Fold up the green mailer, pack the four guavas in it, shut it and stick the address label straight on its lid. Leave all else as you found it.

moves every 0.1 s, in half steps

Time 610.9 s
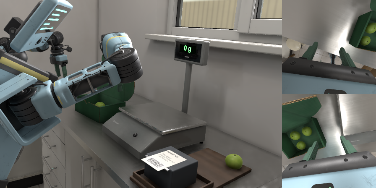C514 R476570544517598509558497419070e490531469 L393576613512599512569501427069e312539617

R580492435502508495500
R583498435500508496500
R583502435500508496500e516516429
R585504434499508494500e511514430
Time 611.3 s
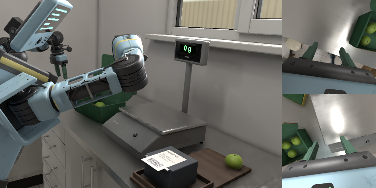C514 R494570530520598508553496415070e494535452 L393576613512599512569501427069e312539617

R584504433499508494500e508516432
R582504434500508496500e505518435
R583504435502508495500
R583504435501508493500
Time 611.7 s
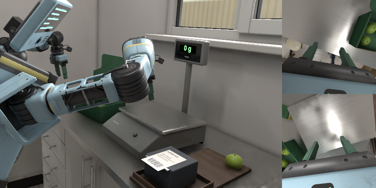C514 R510570517524597507548495413070e495539438 L393576613512599512569501427069e311539617

R583504435499508494500
R583504435500508496500
R583504435502508495500e495512457
R582504434501508493500
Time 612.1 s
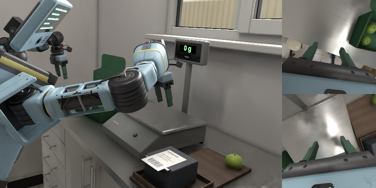C514 R528571502528596506543493410070e494543427 L393576613512599512569501427069e311539617

R580502435501508493500
R581504436499508494500
R585504434499508494500
R582504434501508493500
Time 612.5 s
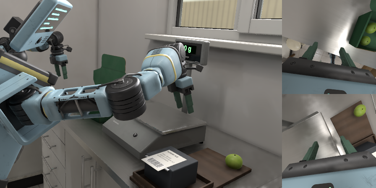C514 R548572486532595504536491407070e493546421 L393576613512599512569501427069e312539617

R580504435502508495500
R582504434502508495500e498500492
R585502434501508493500
R583502435501508493500
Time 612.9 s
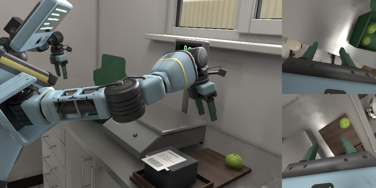C514 R566572471536593503530491405070e493547419 L393576613512599512569501427069e312539617

R581504436499508494500
R581508436499508494500
R579518440501508493500
R561546453501506493500
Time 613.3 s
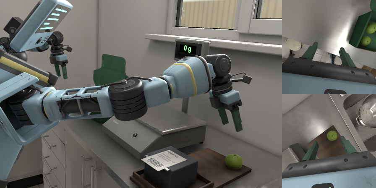C514 R581574459539592501525490404070e495548424 L393576613512599512569501427069e312539617

R541570470500504496500
R520572487
R505556497
R498532501
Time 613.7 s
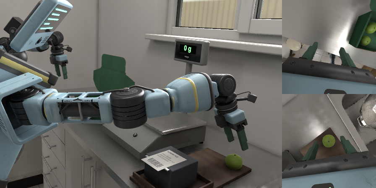C514 R587590455540592500524490403070e495554423 L393576613512599512569501427069e312539617

hold
hold
hold
R501526502
R502554503
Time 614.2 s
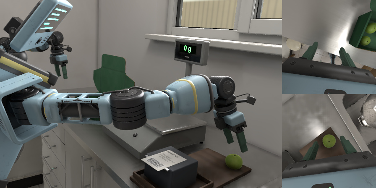C514 R587592455540592501524490403070e495555422 L393576613512599512569501427069e312539617

R503562501
R501556502
R499548503
R498540501
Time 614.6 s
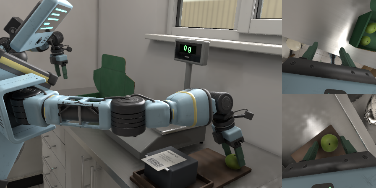C514 R587605456540592501524490403070e495559421 L393576613512599512569501427069e312539617

R499524498
hold
hold
hold
hold
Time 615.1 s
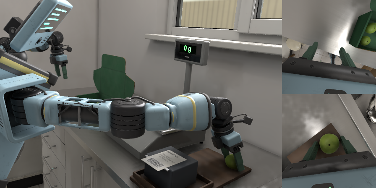C514 R587608456540592501524490403070e495560420 L393576613512599512569501427069e312539617

R500500500500502500497
Re500490500
R501500502500500500497
hold
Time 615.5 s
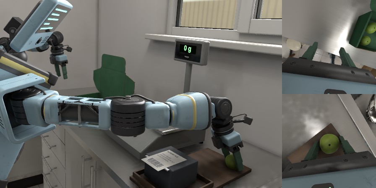C514 R587608456540592501523490403064e495559421 L393576613512599512569501427069e312539617

R500500500500500500497
hold
R500500500500500500497
R500500500
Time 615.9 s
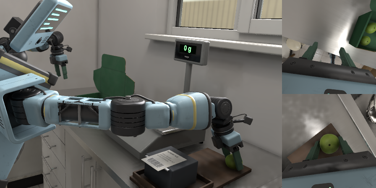C514 R587608456540592501523491403058e495559421 L393576613512599512569501427069e312539617

R500500500500500500497
hold
R500500500500500500497
hold
R500500500500500500497
hold
R500500500500500500497
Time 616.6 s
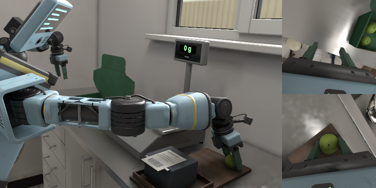C514 R587608456540592501523491403052e495559421 L393576613512599512569501427069e312539617

R500500500500500500497
R500500500500500500497
R500496500500500500497
R500472500
R500442500500500500497
R500416500
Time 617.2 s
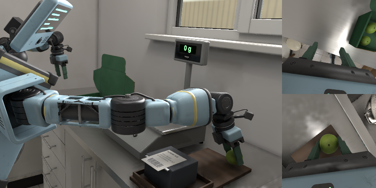C514 R587602456540592501523490403051e495557421 L393576613512599512569501427069e312539617

R498400501
R490394510500498500497
R477402520498498501500
R453428540499494503500
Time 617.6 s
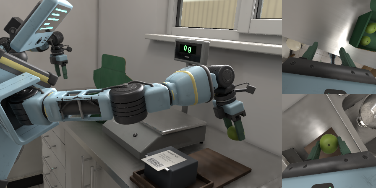C514 R584579458540592500524490403051e495550424 L393576613512599512569501427069e312539617

R430456555500492504500
R419478564499492507500
R416490567499492507500
R413496569499492507500e497496490
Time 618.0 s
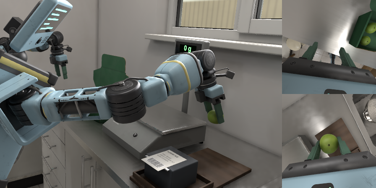C514 R568573471537593502530490405051e493548420 L393576613512599512569501427069e312539617

R411498570499492507500e498494497
R411498570499492507500e500494504
R413500569499492507500e500492509
R413496569501492506500e503486517
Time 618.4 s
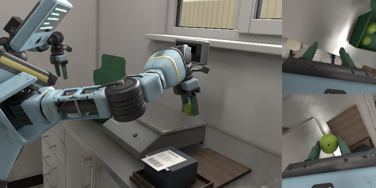C514 R549572486533594504536491407051e493547420 L393576613512599512569501427069e312539617

R411496570499492507500
R411496570499492507500
R413496569501492506500
R413496569499492507500
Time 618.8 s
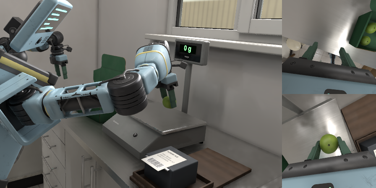C514 R530571501530595505541492409051e494544426 L393576613512599512569501427069e312539617

R414496568499492507500e504478544
R414496568499492507500e501474547
R414494568501492506500
R414496568501490506500
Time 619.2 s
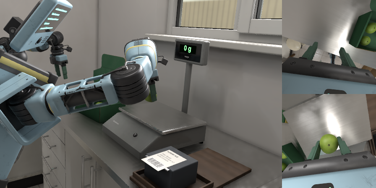C514 R511571516525597507547494412051e495539437 L393576613512599512569501427069e312539617

R413494566499490507500
R412494567498492505500
R414496568500492504500e490476568
R414496568501492506500e484474571
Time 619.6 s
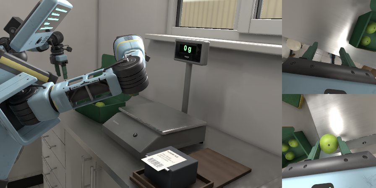C514 R492570531521597508553495415051e494535452 L393576613512599512569501427069e312539617

R416498567499492507500
R414504568498490505500
R417512569498490505500
R417518569498490505500
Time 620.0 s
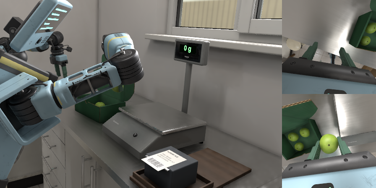C514 R474571546516598508559497419051e490532469 L393576613512599512569501427069e312539617

R419526568498488505500e470502581
R422532569498486505500e464502579
R427534566496488505500
R439530555497490504500
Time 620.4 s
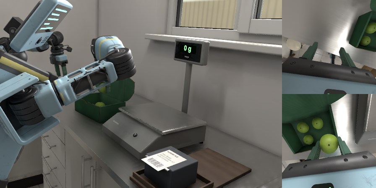C514 R457578561512599506566497425051e483533487 L393576613512599512569501427069e312539617

R453522540499492503500
R477510520
R494502506
hold
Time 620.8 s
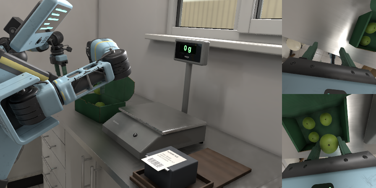C514 R451581567510599506569497427051e479535493 L393576613512599512569501427069e312539617

hold
R499524498
R499552498
R499578498
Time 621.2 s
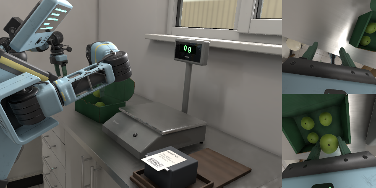C514 R450586567510599506569498428051e481537494 L393576613512599512569501427069e312539617

R499588498
R498582497e509534504
R498568497
R499550498
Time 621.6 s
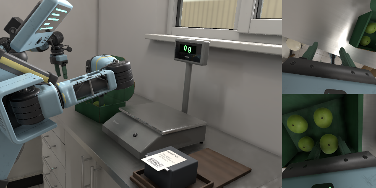C514 R450604566510599507569498428051e483545494 L393576613512599512569501427069e312539617

R500538500
R500520500
hold
hold
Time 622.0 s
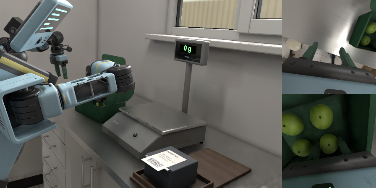C514 R450609566510599507569498428051e483548495 L393576613512599512569501427069e312539617

hold
hold
R500498500500500500519 L524490498501510497500
R500490500 L549482493503520494500
R499466498 L566476491504528491500
